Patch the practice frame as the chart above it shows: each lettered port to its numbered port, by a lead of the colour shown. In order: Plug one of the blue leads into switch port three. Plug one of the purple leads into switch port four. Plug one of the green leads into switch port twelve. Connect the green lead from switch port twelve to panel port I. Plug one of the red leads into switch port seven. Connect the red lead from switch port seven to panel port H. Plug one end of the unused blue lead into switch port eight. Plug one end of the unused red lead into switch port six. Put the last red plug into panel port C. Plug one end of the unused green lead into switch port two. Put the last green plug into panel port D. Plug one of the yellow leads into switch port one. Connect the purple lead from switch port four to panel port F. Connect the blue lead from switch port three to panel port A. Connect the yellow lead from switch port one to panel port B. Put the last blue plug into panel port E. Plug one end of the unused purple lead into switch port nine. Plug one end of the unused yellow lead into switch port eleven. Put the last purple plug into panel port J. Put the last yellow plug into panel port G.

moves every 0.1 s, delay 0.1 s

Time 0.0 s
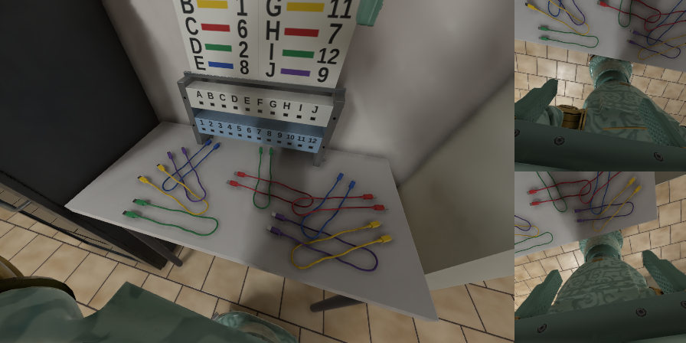C548 R532505284500600500595500468110e589478248 L473500292500600500595500470110e411481291 E518548

hold
R500498499 L500498499
R500492498e499492496 L500492498e498491494
R499485498e497484493 L499486497e497483490
R499479497501500500500e496478492 L499479496501500500500e497477489
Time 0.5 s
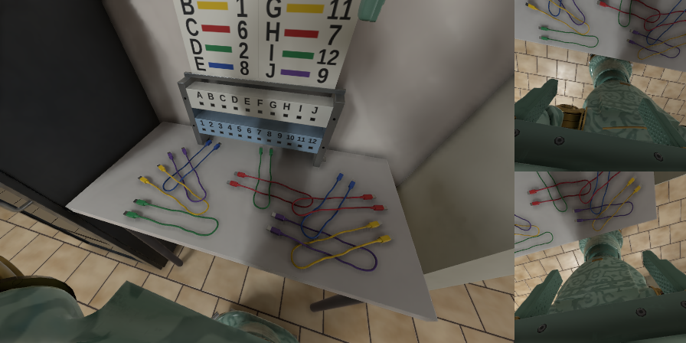C548 R532504285500600500595500468110e588478247 L473499293500600500595500470110e411480289 E518548

R499475497e495476491 L499475498e499474488
R500473499e493474490 L500472500e498468478
R500475500e494475492 L500474500e497468478
R500475499e494476493 L499475499501500499500e497473485
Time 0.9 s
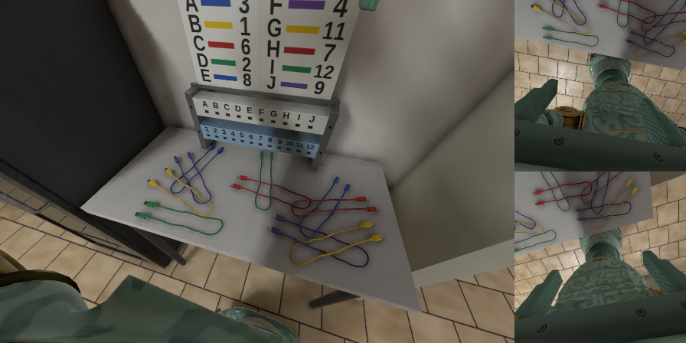C548 R533503289500600501595501468110e587477248 L474498296500600500595500470110e412477286 E518548

R500475500e494476494 L498473498e497476490
R500477500e495477494 L498473495501500500500e497477492
R500478500e496477495 L497472492502500500500e497476490
R500477500e495477495 L497472491e497475489
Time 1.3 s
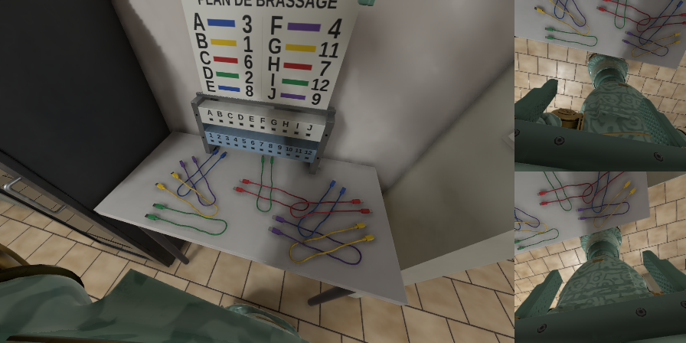C548 R535503293500600501595500468110e586477249 L475497298502600503596499471110e412476286 E518548

R500477500e495477495 L497472492502500500500e497476490
R500477500e496477495 L497473492e497476491
R500478501e496477496 L497473492501501500500e497476492
R500480501e497478497 L498475493501501500500e497477494
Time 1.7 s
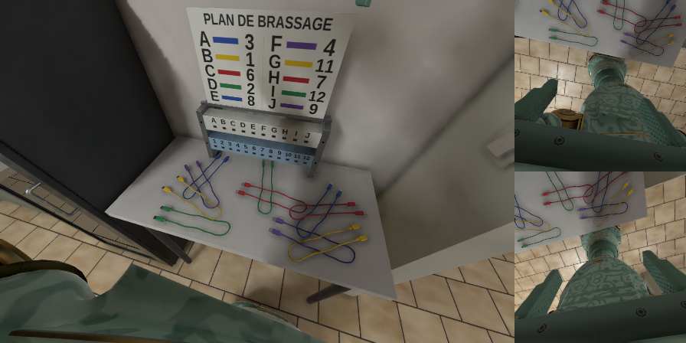C548 R536504296500600501595500468110e586478251 L475496298502600505596499471110e412477285 E518548

R501483501500500500500e500480499 L498479495e498480499
R501489501e500486499 L499486497501500500500e498487501
hold
hold
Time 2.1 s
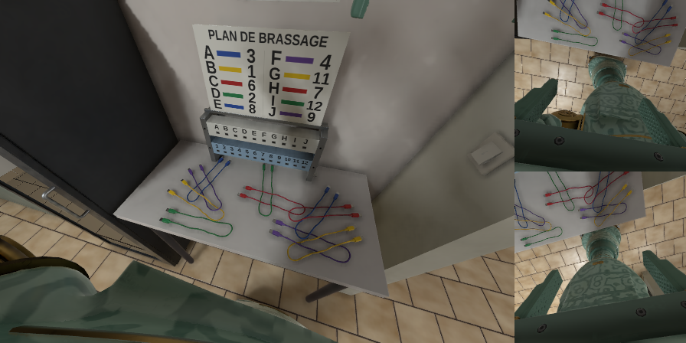C548 R537506299500600501595500468110e586478252 L475497298503600506595499470110e411477287 E518548

R500499500
R500498499500500500500
hold
R499500500499500500460
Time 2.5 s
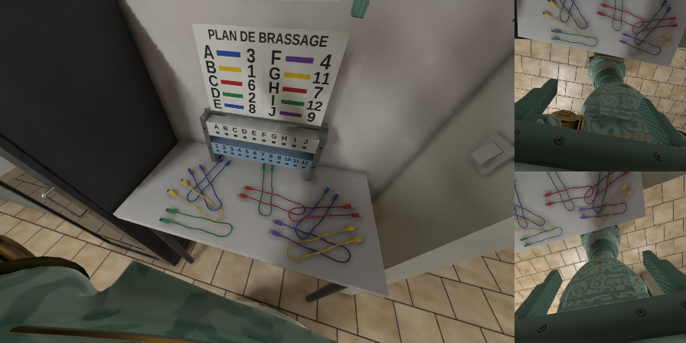C548 R537506298500600500595500468110e586477252 L475496298503600506595499470110e411476287 E518548

R497506504498498502460 L502502503502500500500
R493515509497497505460 L506505509505500499500
R486528516494495509460 L512510517509500497500
R479540522491493514462 L518513523512501495500
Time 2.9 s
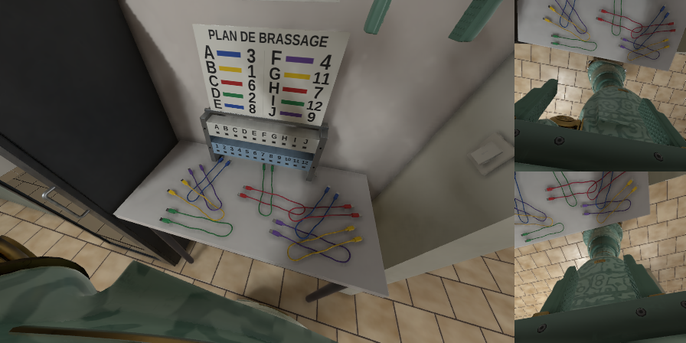C548 R533512302493600495596506473032e587482258 L477499302504599514595500470110e412477289 E518548

R470549524489493519500 L524514527515501491500
R463553522488495523500 L530512529516502487500
R457552517488497527500 L535508527516503482500
R452548513487500529500 L538504522515504479500
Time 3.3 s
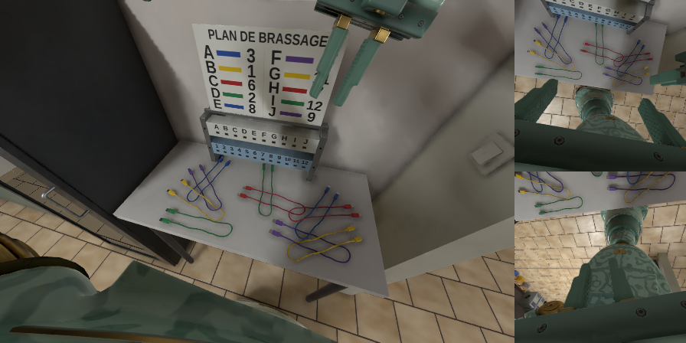C548 R519534311463590477592532477024e589504275 L490504314522591535594490467110e412483297 E518548

R450541510486504529500 L539499517512505476500
R450533508485507529500 L538495513510507474500
R451525507484510528500 L536490508508508472500
R453519508483513527500 L534486504507508471500
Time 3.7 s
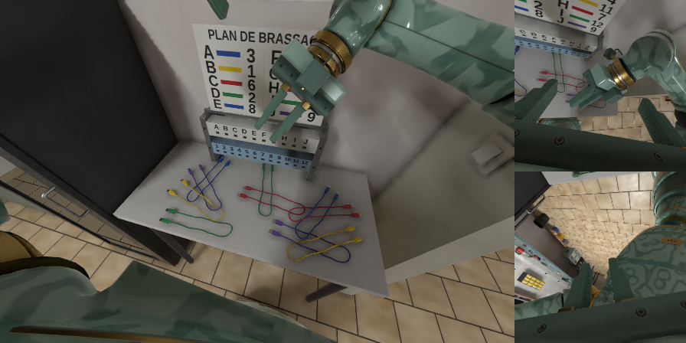C548 R500548315433565466574557463024e588525284 L504503319551574544584467457110e411490303 E518548

R456513510481516526500 L530483500505509471500
R460508512479517525500 L526480497504510470500
R465504516478518523500 L520477495503511470500
R470502520477519521500 L515475494502512471500
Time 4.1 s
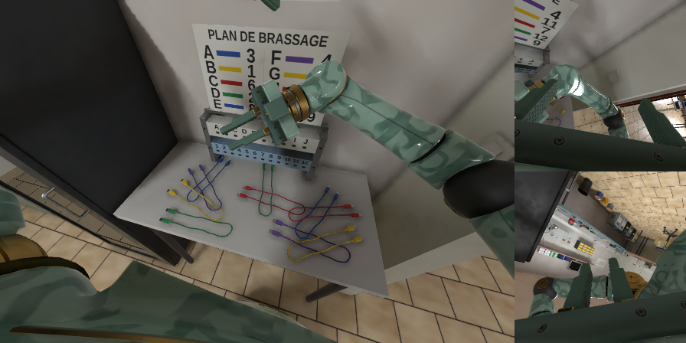C548 R481554321406522472535561429024e582556285 L517495319585538537553437443110e408505312 E518548

R475501523475520520500 L509475493501512471500
R480502526474521519500e487541487 L503475491501512472500
R486503529473521517500 L497475491501512472500
R490505530472520516500 L491476492502511473500
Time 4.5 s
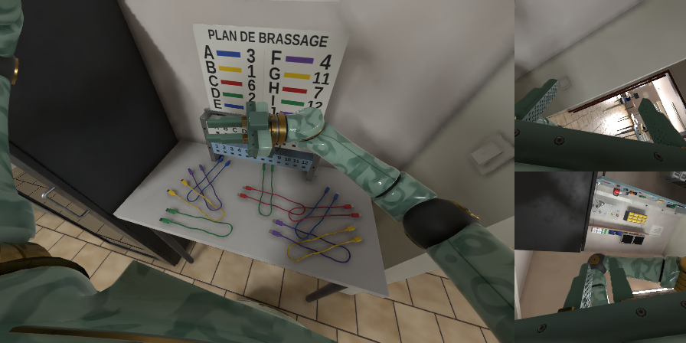C548 R473555331400493495501539408024e577570282 L519486316597505524519425436110e405515316 E518548

R494508532472520515500 L485480492502511474500
R498511533471520514500 L481483493503511474500
R503515532471519512500 L476486495503510475500
R507518532471519511500 L472489496504508475500
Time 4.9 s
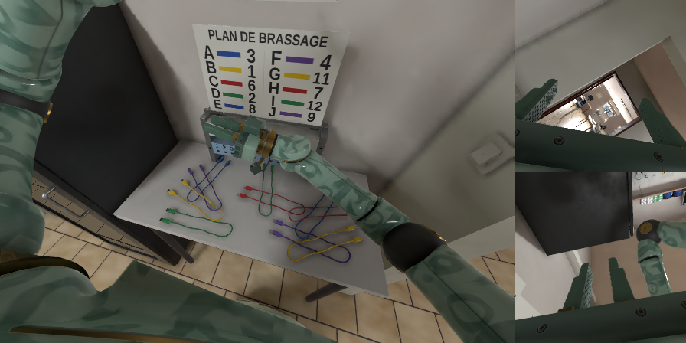C548 R471559344407477529471496404024e572583276 L513478313595468507481427434110e402531317 E518548

R510522531471519511500 L467493499505507476500
R512525529472518510500 L464497501505505476500
R515529527472518508500 L460502503505503476500
R519533525472519506500 L457507505505500477500
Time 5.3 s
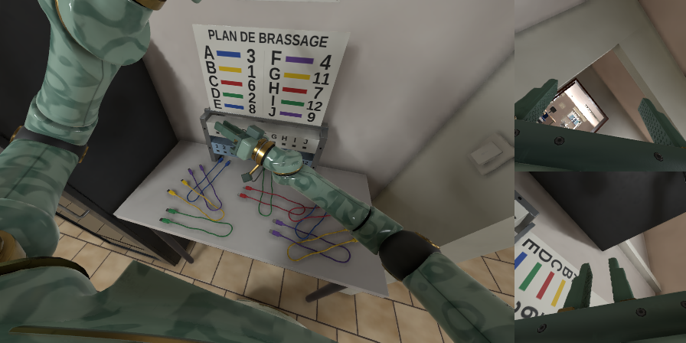C548 R476571358425485564450449430024e572585274 L497476312576435495450446432110e403560315 E518548

R523536521473519504500 L455512506505497477500
R526539518473519501500e509487507 L454516506505496477500
R529541513473519499500e508488506 L453522506506493478500
R531542508474518497500 L452526505506491480500e506548461
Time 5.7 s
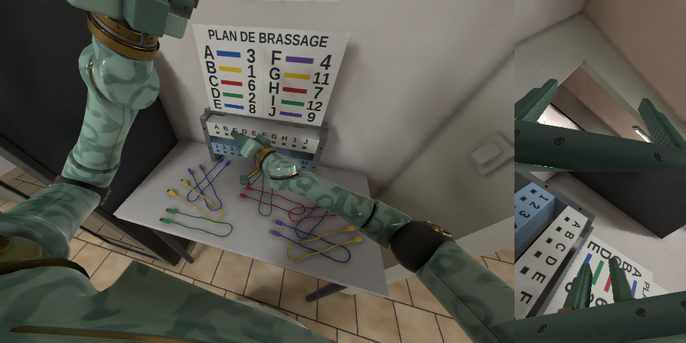C548 R487588366446513583439427471024e575580277 L478483315553416492440469426110e403583303 E518548

R533540503475518495500 L452531503505488481500e507546456
R535538498475517493500 L453535500505486481500e507542452
R538535493475515491500 L453540497505483482500e507537447
R539530489476514490500 L454543494505480484500e509532443
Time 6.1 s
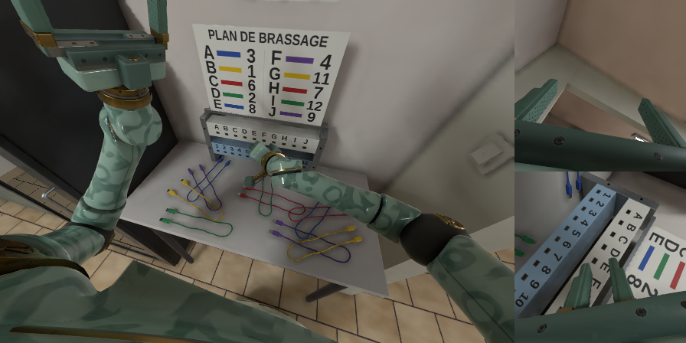C548 R502604365469547583430430514024e579576278 L458497315531405493451490413110e405600282 E518548

R540524486477513489500 L457546490505478486500e510528440
R540516483479512487500 L459547485505476488500e512522438
R540508482481510487500 L463547481504475491500e514516438
R538502483483508487500 L468544477504476493500
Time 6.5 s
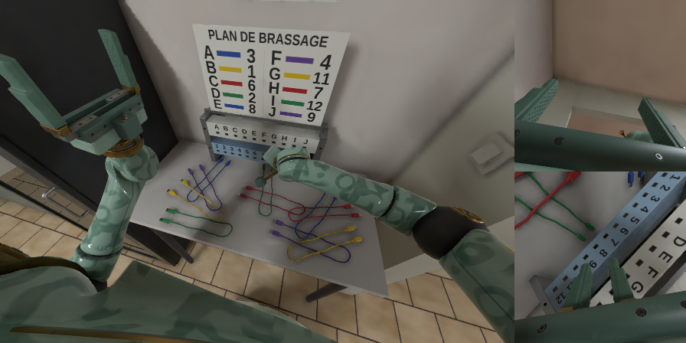C548 R517612359490571570425448542024e581573279 L443514310519402494477501403110e408608262 E518548

R533496485486506488500 L475538477503478496500
R528493489490504490500 L480531479503480498500
R520493492493503493500 L486522484502486499500
R512494496496502496500 L492514489501491499500
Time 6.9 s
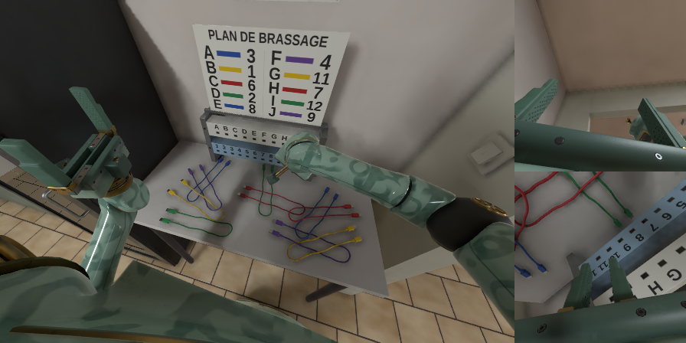C548 R531610353508583555423470556024e586567281 L432529301517402495508506401110e413610237 E518548

R505497498498501498500 L497507495501495499500
L499502498
R500499500
hold
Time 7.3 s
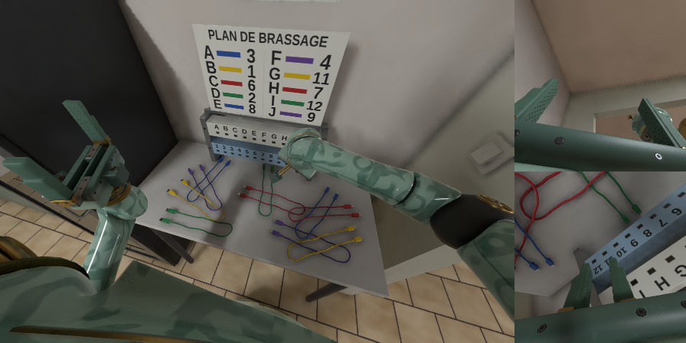C548 R532609353510584553423473557024e586566281 L432531299516401495513507401110e415610235 E518548

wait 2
B500502502
B501508508
B501518517
B502527526
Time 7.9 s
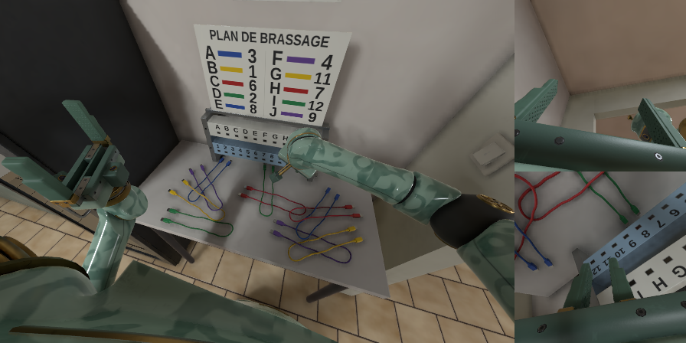C548 R532609353510584554423472557024e583566283 L431531299516401495513507401110e412610235 E518548

B502535534
B503542541
B503547546
B502551549
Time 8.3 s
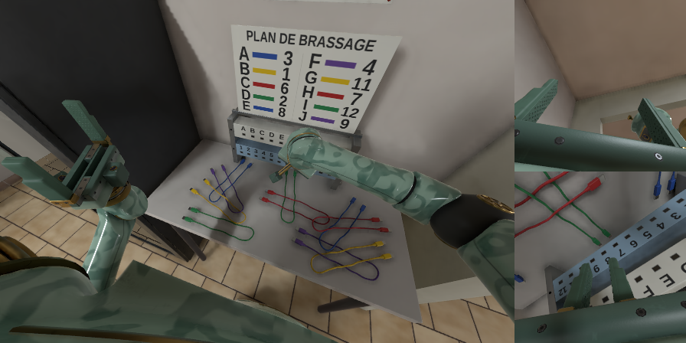C548 R532609353510584554423472557024e582566284 L432531299516401495513507401110e412610234 E518548

B502553551
B502552550
B503550549
B503546545
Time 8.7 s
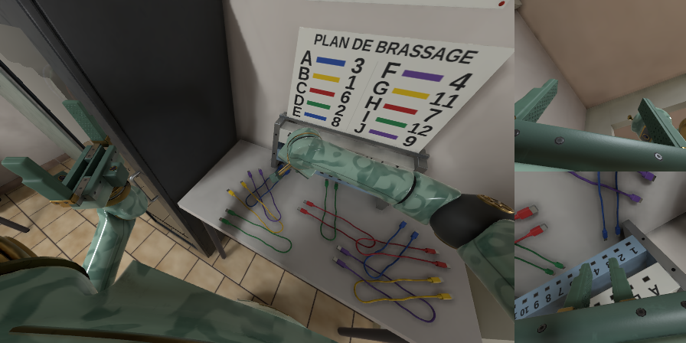C548 R532609353510584553423473557024e586566281 L432531299516401495513507401110e415610234 E518548

B502541540
B502534533
B502526525
R502500499500500500500 B501517516
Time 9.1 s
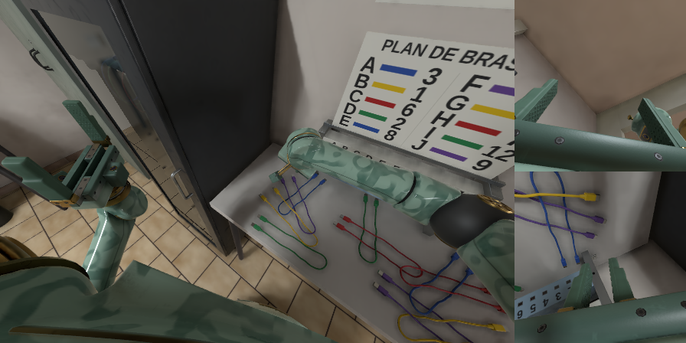C548 R532609353510584553423473558024e586566281 L432531299516401495513507401110e415610234 E518548

B500507507
hold
hold
hold
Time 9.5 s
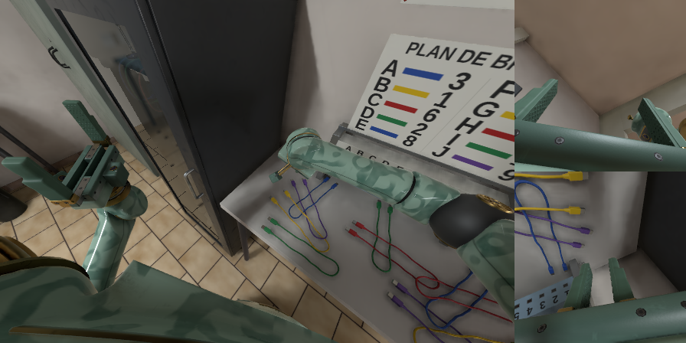C548 R532609353510584553423473558024e585566281 L432531299516401495513507401110e415610235 E518548

hold
hold
hold
hold
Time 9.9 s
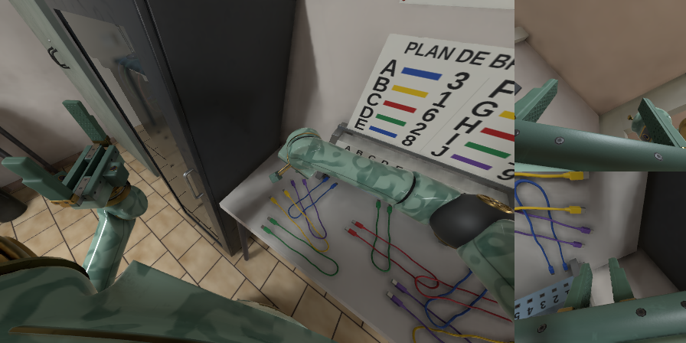C548 R532609353510584553423473558024e586566281 L432531299516401495513507401110e415610235 E518548

hold
R500499500
hold
E493497
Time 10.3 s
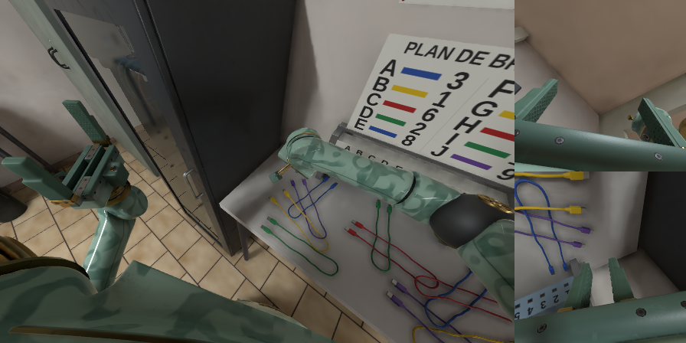C548 R532609353510584553423473558024e586566281 L432531299516401495513507401110e415610235 E518548

R500500499 E472489
E439477
E406464
R500500500 E384455
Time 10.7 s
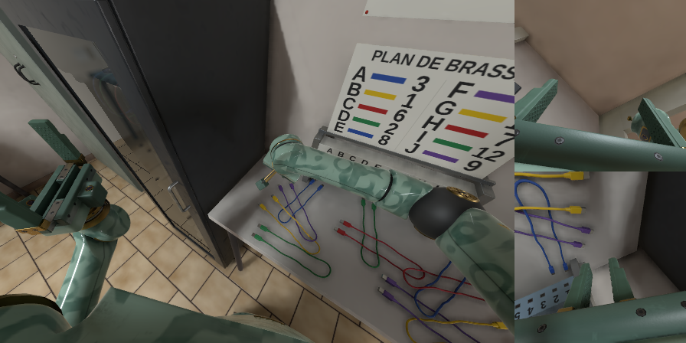C545 R514610355503584554415473546024e578567292 L423532288517401497527507404110e415611222 E510545

E378453
E390458
E419469
hold
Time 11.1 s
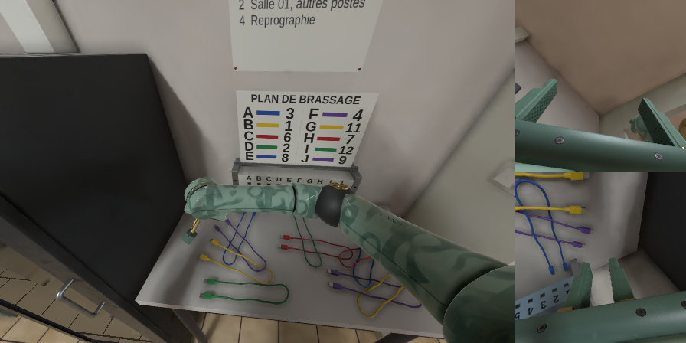C533 R449615344475584548404473497024e536571321 L404536239516401506572507431110e431615178 E479534

hold
hold
hold
hold
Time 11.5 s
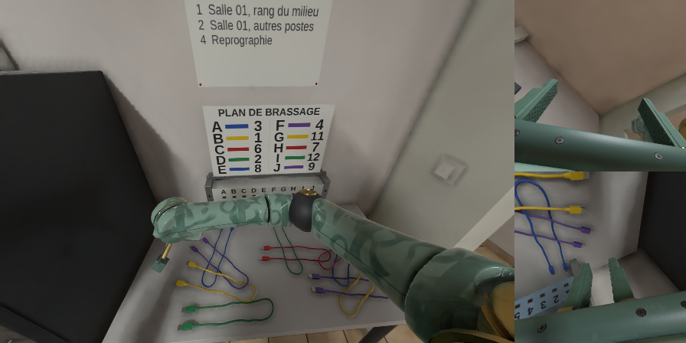C532 R441615340471584546404473490024e529571323 L404537232515401507577507436110e435616173 E475532

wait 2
R503500503500501500500
R506501506499503500500
R509504509496509499500
R511507512493517498500
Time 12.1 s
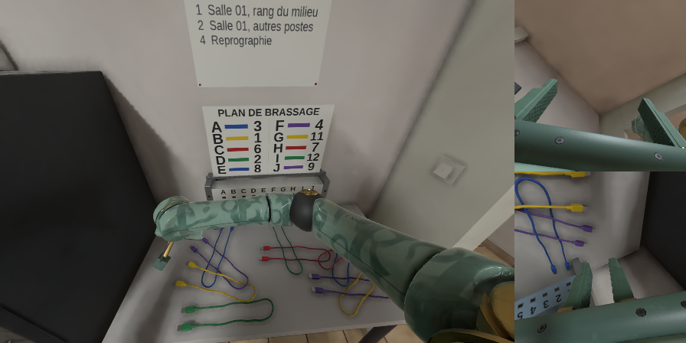C532 R443616341473585546404473493024e530571324 L404537232515401507577507436110e435616173 E475532

R511509513490524499500
R512509513489528500500
R512510512488529501500
R512510513488530502500
